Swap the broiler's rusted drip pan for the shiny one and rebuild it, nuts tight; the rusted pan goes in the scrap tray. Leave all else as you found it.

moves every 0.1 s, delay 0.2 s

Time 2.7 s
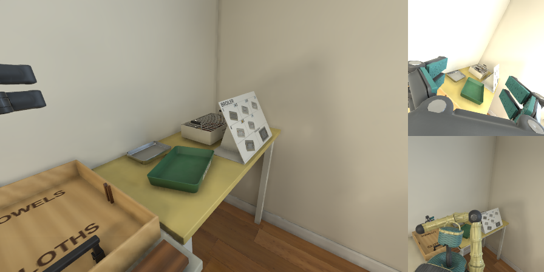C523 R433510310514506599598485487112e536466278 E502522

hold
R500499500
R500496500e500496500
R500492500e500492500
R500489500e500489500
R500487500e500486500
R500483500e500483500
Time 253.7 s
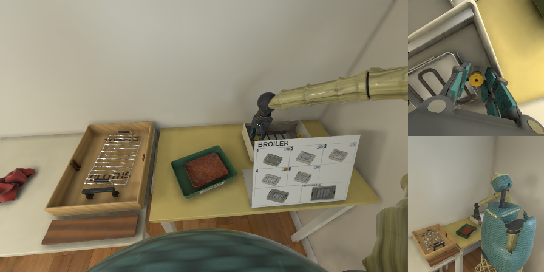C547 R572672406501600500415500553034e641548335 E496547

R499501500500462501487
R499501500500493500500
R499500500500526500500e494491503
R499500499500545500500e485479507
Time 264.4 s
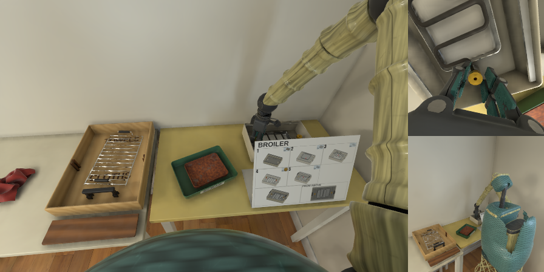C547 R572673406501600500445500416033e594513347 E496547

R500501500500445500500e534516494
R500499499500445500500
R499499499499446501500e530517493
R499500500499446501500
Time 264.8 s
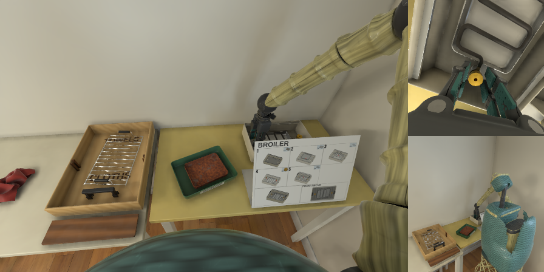C547 R572673406501600500532500405033e608519344 E496547

R499500500500445500500
R500500503501445501500
R500503503500445501500
R500502501500445501500
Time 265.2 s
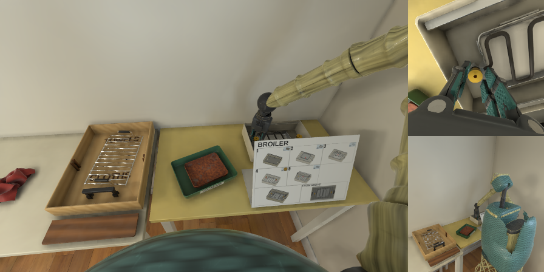C547 R572672406501600500591499458033e620526342 E496547

R499502500500446501500e516515496
R499502500500446501500
R499500500500447501500
R498500504500447501500
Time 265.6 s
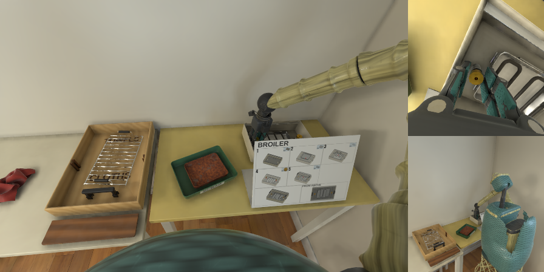C547 R572673406501600500593499538034e628534339 E496547

R498503503500447501500
R498502501500448501500
R499502499500448501500
R499501499500448501500
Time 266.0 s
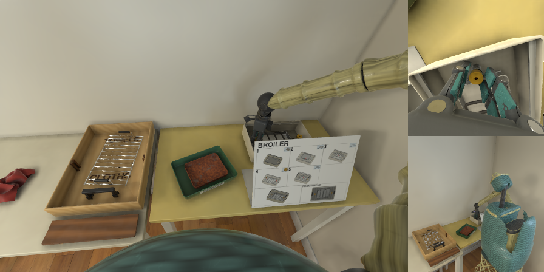C547 R572673406501600500539499592033e634539337 E496547

R499499500500447501500
R500500500499448500500
R500500500500448500500
R499499500500448500500
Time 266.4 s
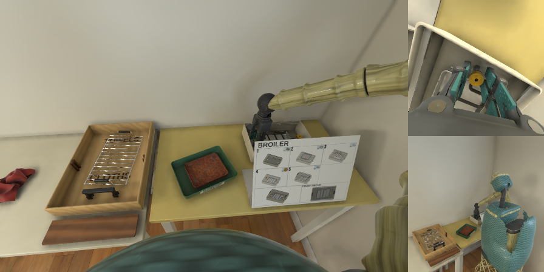C547 R572673406500600500463500593033e638544336 E496547

R499499500500448500500
R499500504500449501500
R500503504499452501500
R500503501500471500486
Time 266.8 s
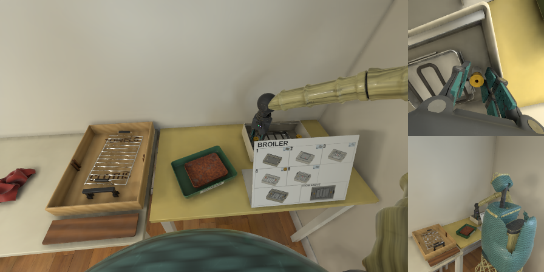C547 R572673406501600500413501549034e640547336 E496547

R500503500500507500500
R499503500500535501500e489486505
R499503499500548501500e483477507
R499503499500552500500
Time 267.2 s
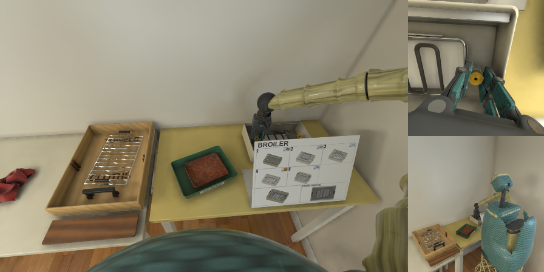C547 R572673407501600500403501523025e641548335 E496547

R500503499500554500500
R500503499500554500500
R500503499500554500500
R500503499500553500500e488487504
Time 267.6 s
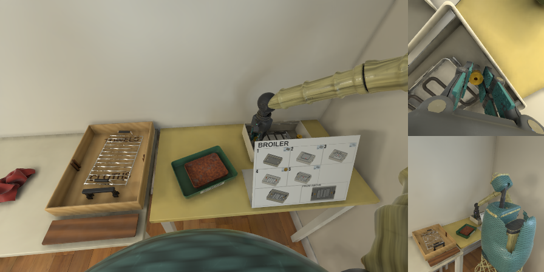C547 R572673407501600501445500583025e636541337 E496547

R500503499500553500500
R500502498500554500500
R500502498500555500500
R500502498500555499500
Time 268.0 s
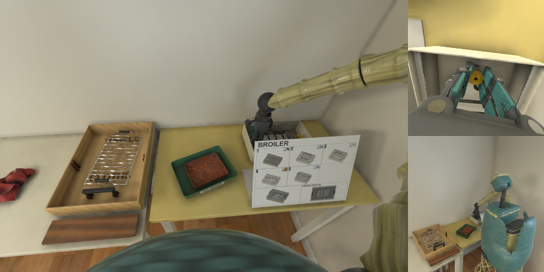C547 R572672407500600501519499598025e631535339 E496547

R500503498499553500500
R500503498499549500500e488491504
R500503498500550500500
R500503498500553500500
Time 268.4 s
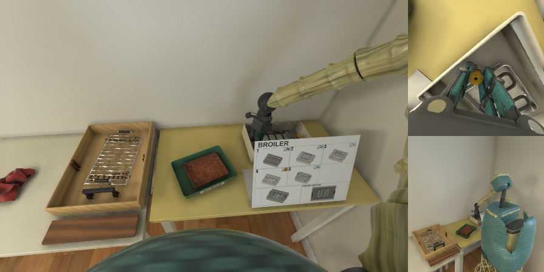C547 R572672407500600501583500556025e625530340 E496547

R500503498499555500500
R499503498499556499500
R499503498499556499500
R499503498500557500500e468484508
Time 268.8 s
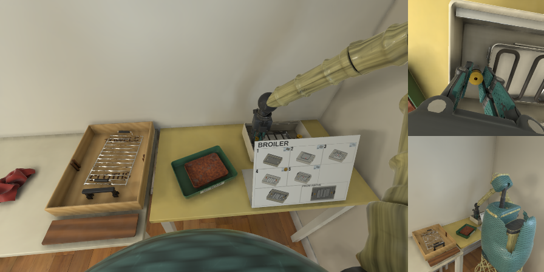C547 R572672407500600501598500483025e618525342 E496547

R500503498500557500500
R499503498499556500500e463486508
R499503499499556500500
R499503499499556499500
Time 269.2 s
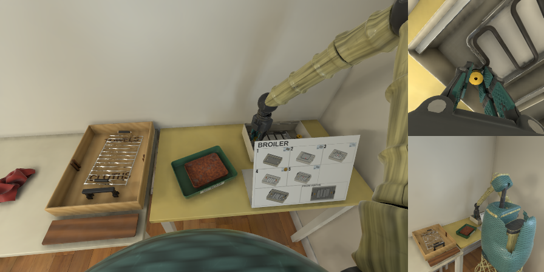C547 R572673407500600501554501416024e606517345 E496547

R499503499499556499500
R499502499500556499500
R500502499500553499500e472495505
R500503498499550500500e490500503
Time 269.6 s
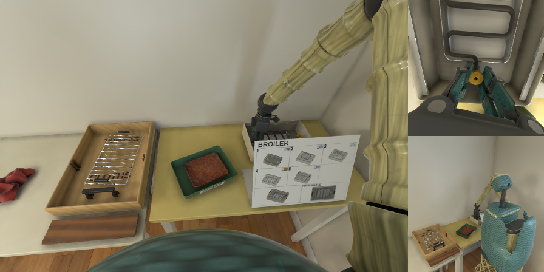C547 R572672407500600501475500403024e591512347 E496547

R500503499499536500500e502502501
R500503499500516500500
hold
hold
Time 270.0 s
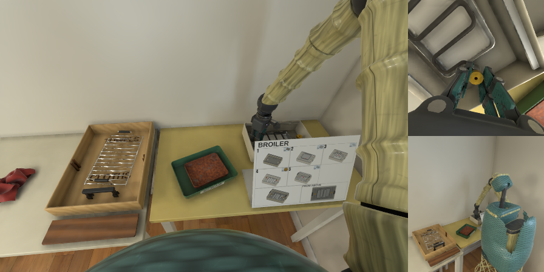C547 R572673407501600500426501433024e584511348 E496547

R499500500500500500500
hold
hold
hold
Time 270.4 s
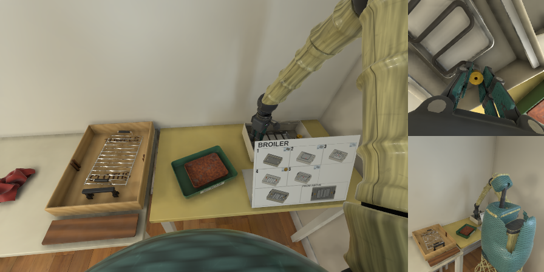C547 R572673407501600501425501433024e585511348 E496547

R500501499500484500510
R500502499499465500509
R500503498499453501500
R500503500500448501500
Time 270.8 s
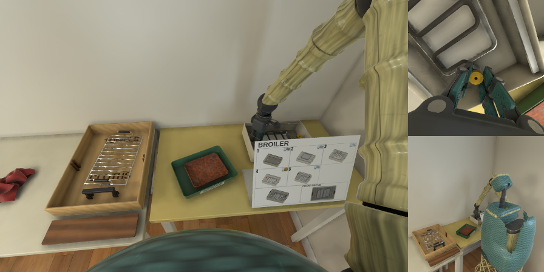C547 R572673406501600500437501422028e587511348 E496547

R499503500500446501500
R499501500500446500500e533514494
R500499500500446500500
R500499499500446500500
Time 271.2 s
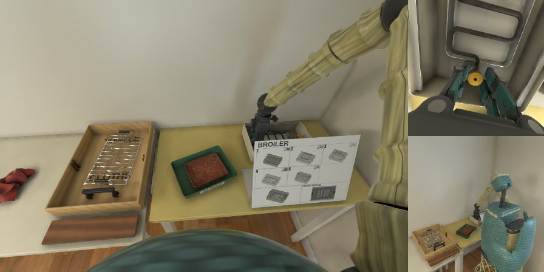C547 R572674406500600500510500400033e601516346 E496547

R500500500500446501500e530517494
R500500500499446501500
R500500502500446500500
R500502506501445501500
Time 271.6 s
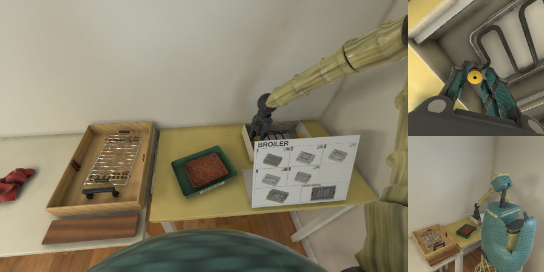C547 R572673405500600500579499438036e614523343 E496547

R500504503500445501500
R500503501500445501500
R499503500500445501500e516517496
R499501500500446501500
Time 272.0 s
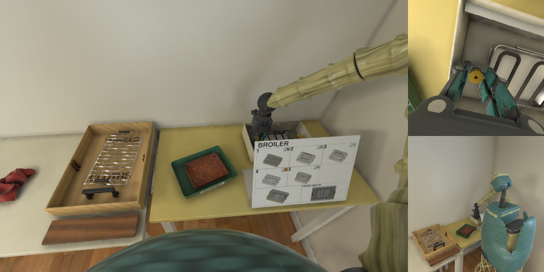C547 R572673406501600500599499514033e625530340 E496547

R497501503500447501500
R496502505500447501500
R497503501500447501500
R499503499500448502500
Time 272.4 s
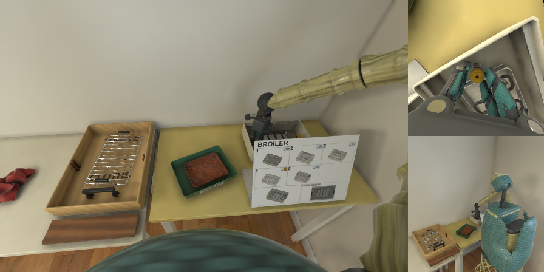C547 R572672407502600500559499581033e631536339 E496547

R499502499499448502500
R499500500499448501500
R499499500500448501500e506505497
R500499499500449500500
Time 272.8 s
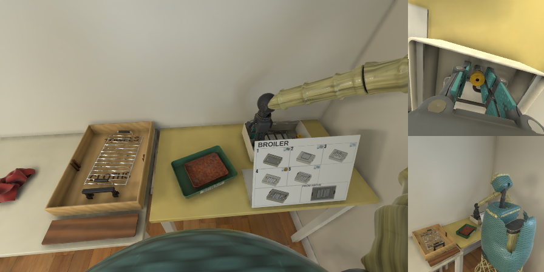C547 R572673406501600500485500599033e636542337 E496547

R499499499500449500500
R499500500500448500500
R500500502500450501500
R500501506500453501500
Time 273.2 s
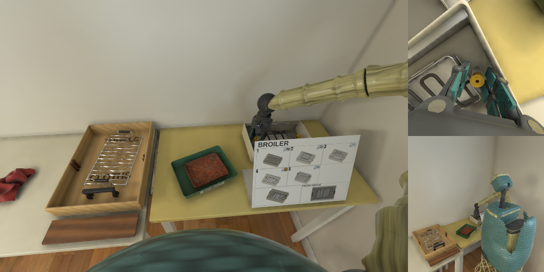C547 R572673406501600500421501561036e639545336 E496547

R500504505500473501487
R500503501501508501500
R500503500501535500500
R500504499500547500500
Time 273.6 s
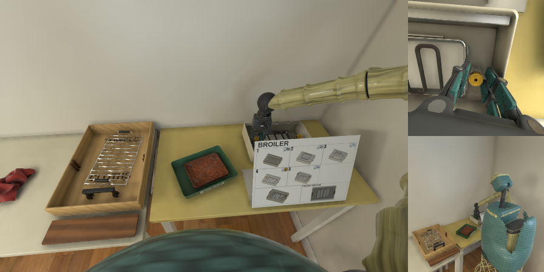C547 R572672406501600500401501517028e640547335 E496547

R500504499500551500500
R500504499500553500495
R501504498500554500490
R501504498500553500500
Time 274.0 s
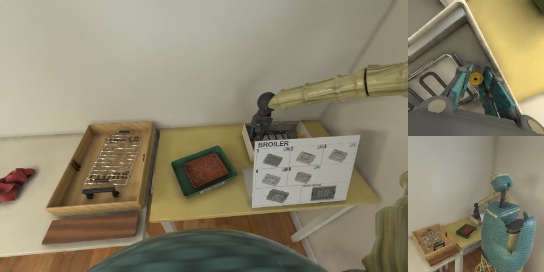C547 R572672407501600501434500575025e639545336 E496547

R501504498500553500500
R501504498500553500500
R501504498499553500500
R501504497499553500500
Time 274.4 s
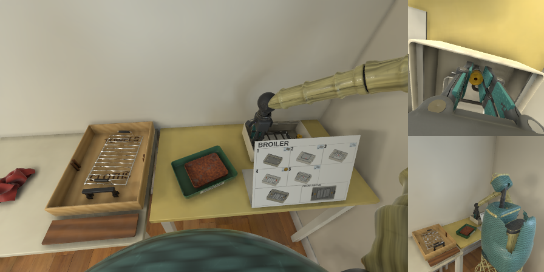C547 R572672407500600501506499600024e636541337 E496547

R501504497499553500500
R501504497499554500500e485487506
R501504497499554500500
R501504497499554500500
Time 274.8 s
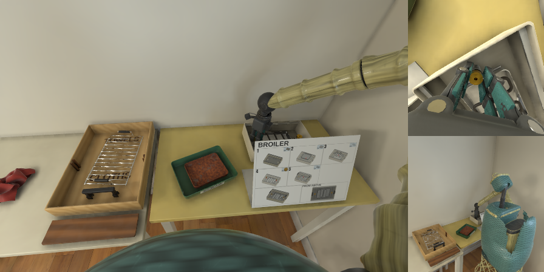C547 R572672407500600501574499567024e632537338 E496547

R501504496499551500500
R500504496499547500500
R500504496499542500500
R500504497499538500500
